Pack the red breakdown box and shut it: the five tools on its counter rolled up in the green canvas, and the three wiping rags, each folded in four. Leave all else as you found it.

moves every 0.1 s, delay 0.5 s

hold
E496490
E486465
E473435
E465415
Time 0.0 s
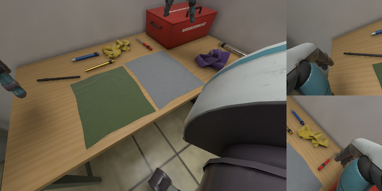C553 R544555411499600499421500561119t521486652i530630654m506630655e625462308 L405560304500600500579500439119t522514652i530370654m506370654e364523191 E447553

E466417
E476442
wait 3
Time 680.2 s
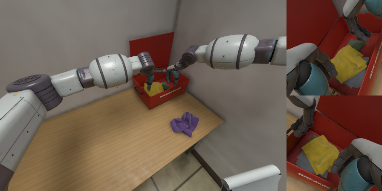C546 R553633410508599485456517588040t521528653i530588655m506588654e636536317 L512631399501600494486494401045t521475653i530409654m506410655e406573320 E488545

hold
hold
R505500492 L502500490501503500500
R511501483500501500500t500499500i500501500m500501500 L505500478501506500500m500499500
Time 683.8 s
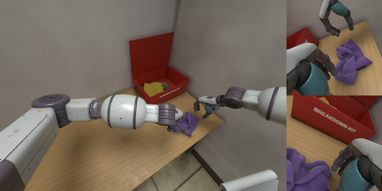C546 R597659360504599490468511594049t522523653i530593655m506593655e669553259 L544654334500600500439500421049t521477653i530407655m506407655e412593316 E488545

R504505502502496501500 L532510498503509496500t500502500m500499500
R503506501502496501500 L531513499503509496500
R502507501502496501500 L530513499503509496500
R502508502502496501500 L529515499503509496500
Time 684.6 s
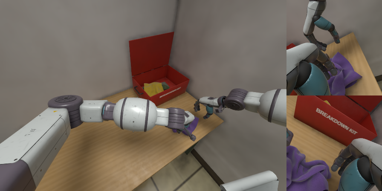C546 R599661361503600494461507592051t521522653i530593655m506594655e669553257 L562659333506600506426508433053t521479653i530406655m506405655e423597318 E488545

R501510500 L509518502501503498500
R500506500 L504511501
hold
hold
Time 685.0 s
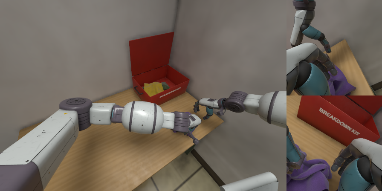C546 R600665361501600497456503590051t521522653i530594655m506594655e669553258 L574666333512599509419514443053t521479653i530406655m506405655e431600317 E488545

hold
hold
hold
L499501501
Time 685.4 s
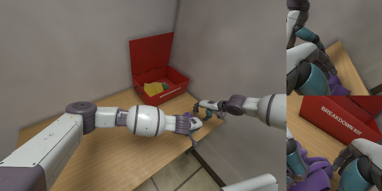C546 R600669362501600500454501589051t521522653i530594655m506594655e669553260 L578673333514599509417517447053t521479653i530406655m506405655e435604316 E488545

hold
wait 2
R500502500 L501502500
R500505500t500501500i500499500m500499500 L501505500
R499509500 L501509499
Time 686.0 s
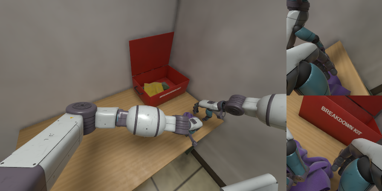C546 R600669362501600500454500589051t521522653i530594655m506594655e669553260 L579673333514599509417517447053t521479653i530406655m506405655e434605315 E488545

R499511500i500498500m500498500 L501511499
R499511500t500503500i500498500 L501512500
R499511500t500507499i500496499m500498499 L501512501
R499511500t500502500i500499500m500499500 L501512500
R499512500t500503500i500497500m500498500 L501512499
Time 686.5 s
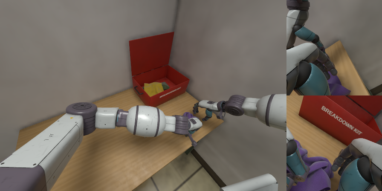C546 R600670362501600500454501589051t521522653i530593655m506594655e668553261 L579674334514599509417517447053t521479653i530406655m506405655e435605315 E488545

R499510499t500498501i500501501m500499501 L501510499
R500507499 L501507500
R500503500i500501500
L500501500
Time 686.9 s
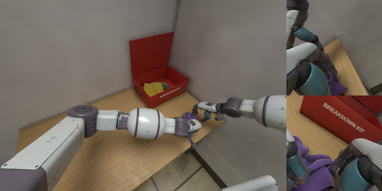C546 R600674362501600500454501589045t521526653i530591654m506591654e668553264 L579679333514599509417517447053t521479653i530406655m506405655e435608314 E488545

hold
hold
Rt500504500i500496500m500495500 Lt501496500i500503500m500504500
R500501500t500506500i500495500m500494500 L500501499t501495500i500505500m500506500
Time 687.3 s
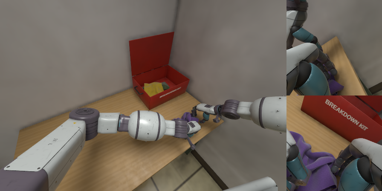C546 R600678361501600500454501589044t521526653i530590655m506590655e667553266 L579683333514599509417517447053t521479653i530406655m506405655e436611312 E488545

Ri500495500m500494499 Lt500495500
Rt500505500i500495500m500494500 Lt500496500i500505500m500506500
Rt500505500i500495500m500494500 Lt500497500i500505500m500506500
Rt500505500i500495500m500495500 Lt500497500i500505500m500506500
Rt500505500i500495500m500494500 Lt500496500i500505500m500506500
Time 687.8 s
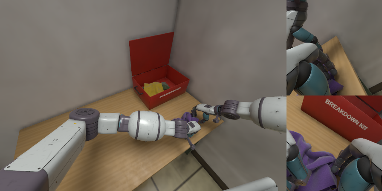C546 R600678362501600500454500589042t521526653i530589655m506589655e667554267 L579683333514599509417517447052t521479653i530406655m506406655e436611312 E488545

Rt500505500i500495500m500494500 Lt500496500i500505500m500506500
Rt500505500i500494500m500494500 Lt500496500i500505500m500506500
Rt500505500i500494500m500494500 Lt500496500i500505500m500506499
Rt500505500i500494500m500494500 Lt500496500i500505500m500506499
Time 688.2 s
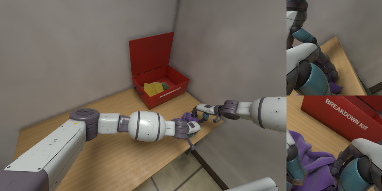C546 R600679362501600500454500589028t522533653i530582655m506581655e667554267 L579683333514599509417517447039t521473653i530413655m506414655e436611312 E488545

Rt500505500i500494500m500494500 Lt500496500i500505500m500506500
Rt500505500i500494500m500494500 Lt500495500i500505500
Rt500506500i500493500m500494500 Lt500495500i500505500m500505500
Rt500506499i500493499m500494499 Lt500495500i500505500m500505500
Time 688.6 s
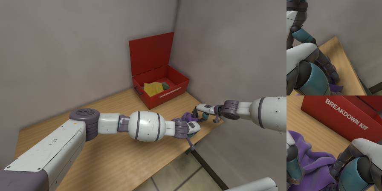C546 R600679362501600500454500589015t522539654i530576655m506573655e667554267 L579683333514599509417517447028t522469653i530419655m506421655e436611312 E488545

Rt500507499i500493498m500496499 Lt500495500i500505500m500505500
Rt500509498i500493498m501496498 Lt500495500i500505500m500505500
Rt501520493i499487495m501493496 Lt500495500i500506500m500506500
Rt503530488i498479492m501490495 Lt500495500i500506500m500505500
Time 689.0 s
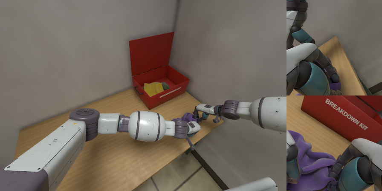C546 R600679362501600500454500589002t522545654i530569655m506566655e667554267 L579683333514599509417517447016t522464653i530425655m506428655e436611312 E488545

Rt503533486i498477490m501489494 Lt499495500i500506499
Rm501491495 Lt499495500
Lt500494500
Lt500493499
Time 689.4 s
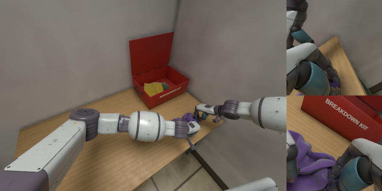C546 R600679362501600500454500589000t522546654i530565655m506562655e667554267 L579683333514599509417517447004t522458653i530432655m506434655e436611312 E488545

Rm500496498 Lt501496499m500502499
Lt502486495i499510497m501505497
Lt503475490i498516493m501509495
Lt504468486i498521491m501511494
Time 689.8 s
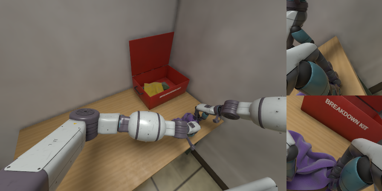C546 R600679362501600500454500589000t521549653i530565656m507555651e667554267 L579683333514599509417517447000t521454654i530437655m506439655e436611312 E488545

hold
hold
hold
hold
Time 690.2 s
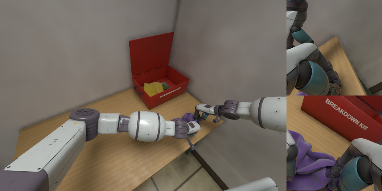C546 R600679362501600500454500589000t522550653i532564656m506555651e667554267 L579683333514599509417517447000t521452654i530437655m506438655e436611312 E488545

L500501500
hold
R500501500
hold
L499501500
hold
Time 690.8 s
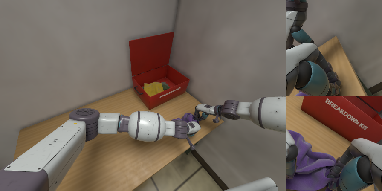C546 R600679362501600500454500589000t521550653i532564656m506555651e667554267 L579683333514599509417517447000t521451654i530439655m505441654e436611312 E488545

hold
R500501500 L500501500
hold
hold
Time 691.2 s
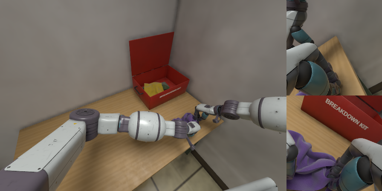C546 R600679362501600500454500589000t521550653i532564656m506555651e667554267 L579683333514599509417517447000t521451654i530439655m505441654e436611312 E488545

hold
hold
hold
hold
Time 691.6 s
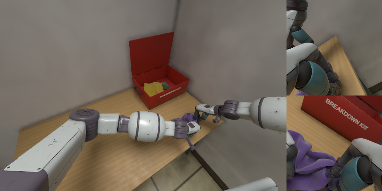C546 R600679362501600500454500589000t521550653i532564656m506555651e667554267 L579684333514599509417517447000t521451654i530439655m505441654e436612312 E488545

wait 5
R499495500 L500495500
R499490500 L500489500
R499483500 L499482500499500501500
R499480500 L497478500
R498477500 L496475500499500502500
R497478500 L495476499e496480510
R496479500 L494477500499500502500e496479511
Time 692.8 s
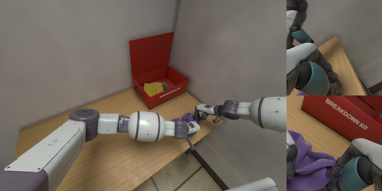C546 R599678361501600500454501589000t522550653i532564656m506555651e667554267 L579683333514599509417517447000t521451654i530439655m505441654e436612312 E488545

R495479501 L492477501
R493480501 L491478501498499502500
R491480502 L489478501
R489482502 L487479501499499501500
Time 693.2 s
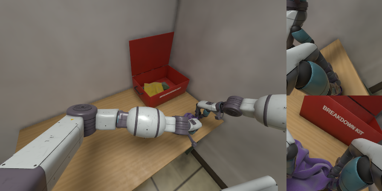C546 R599670362501600500454500589000t522550653i532564656m506555651e668553262 L578674333513599508417515447000t521451654i530439655m505441654e435607315 E488545

R487483502 L486481501499499501500
R486484502 L485481501499498502500e488483505
R486484502 L484481502
R485485502 L483483501499498501500
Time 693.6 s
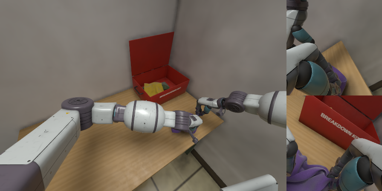C546 R596661362501600500454500589000t521550653i532564656m506555651e669553258 L575665333511599507417513446000t521451654i530439655m505441654e432600318 E488545

R484486501 L483484501499498501500
R486489501 L485486501
R489491501 L489489502499499501500
R495496501 L494495501
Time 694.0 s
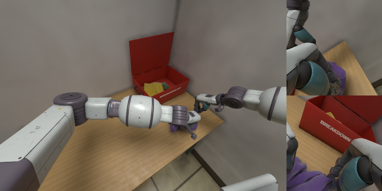C546 R592655363501600500454501589000t521550653i532564656m506555651e669552258 L569657333509599506417511445000t521451654i530439655m505441654e428594320 E488545

hold
hold
R500500500
hold
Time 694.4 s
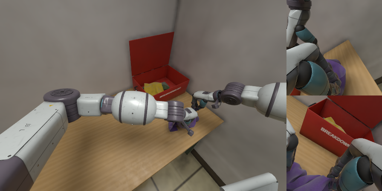C546 R586650363501600500454501589000t521550653i532564656m506555651e669552260 L562651334508600506418510443000t521451654i530439655m505441654e422590320 E488545

hold
hold
hold
hold
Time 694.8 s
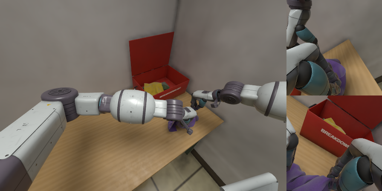C546 R585649363501600500454501589000t521550653i532564656m506555651e668552261 L561650334507600505419509443000t521451654i530439655m505441654e420588320 E488545

hold
R493494502 L492493501
R484486505 L483485502500499501500
R474478508500499500500 L472476503499498501500e476478500
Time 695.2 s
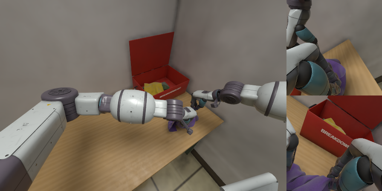C546 R585649363501600500454501589000t521550653i532564656m506555651e668552261 L561650334507600505419509443000t521451654i530439655m505441654e420588320 E488545

R467474509 L466472503499497501500e470475499
R464472510500499500500 L462468504499497501500e465473496
R463472510500499500500 L461469503499498501500e464475493
R462473509500498500500 L460470503499498501500e463474491
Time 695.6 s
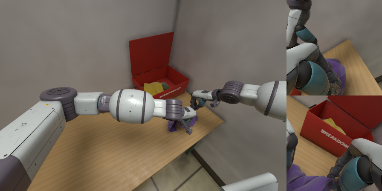C546 R583648364500600500454500589000t521550653i532564656m506555651e668552261 L559649334507600505419509442000t521451654i530439655m505441654e419588320 E488545

R462474508500498500500e488497529 L460472503499497501500e463475489
R461475508500498500500 L459473502499497501500
R460476508 L458474502499497501500
R459477507500498500500 L457475501498497501500
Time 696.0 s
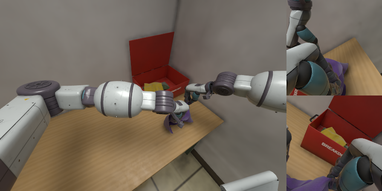C546 R571637368500600500453501588000t521550653i532564656m506555651e666550269 L546637335506600505421508439000t521451653i530438655m505441654e408579319 E488545

R458478506500498500500 L457476502499497501500e462477480
R457477506501497501500 L456477501499497501500e463476477
R457478506501497501500 L456478500499497501500e463478474
R457479505501497501500 L455479500499497501500e463481471
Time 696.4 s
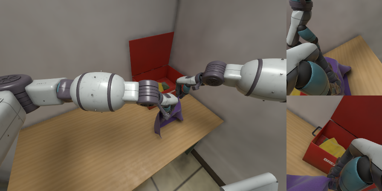C546 R555627371501600500451501587000t521550653i532564656m506555651e661549281 L530626336505600504423507437000t521451653i530438655m505441654e393570315 E488545

R456481504501497501500e475488534 L455480499499497501500e464482470
R455481503501497501500 L454481499499497501500e464483467
R455480504501497501500 L454481499499497500500e466484465
R454482503501497501500 L454481499499497500500e467485462
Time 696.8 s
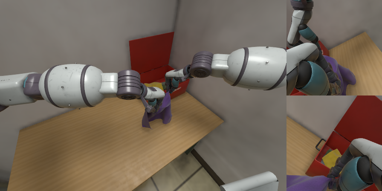C546 R538618374500600500448500585000t521550653i532564656m506555651e654546295 L512617337504600504426505434000t521451653i530438655m505441654e377561307 E488545

R454484502502496501500 L454483498499497500500e469487461
R454482502502496501500 L454483498499496501500e471488459
R454483502502497501500 L454484497499496501500e473489458
R453484502501497501500 L454484497e474490456
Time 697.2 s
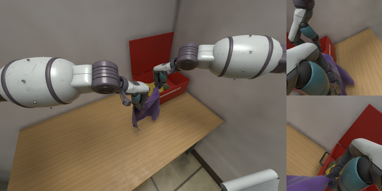C546 R521610375499600501444498583000t521550653i532564656m506555651e644541308 L494609336503600503428504431000t521451653i530438655m505441654e362554294 E488545

R453487502501497501500 L453486497500497500500e476492455
R453486503501497501500 L453486497500497500500
R453486502501497501500 L453486496500497500500
R453486502501497501500 L454487495499497500500
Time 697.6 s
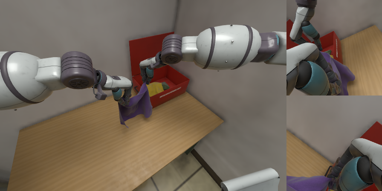C546 R502603377498600503440496580000t521550653i532564655m506555651e632537321 L476602336503600503432504427000t521451653i530438655m505441654e349549278 E488545

R453487501501497501500e459491520 L454488495499497500500
R452488501501497501500e458490519 L454488495500497501500
R452488501501497501500e458491517 L453488494500497501500
R452490501501498501500e458494516 L453489493499497500500
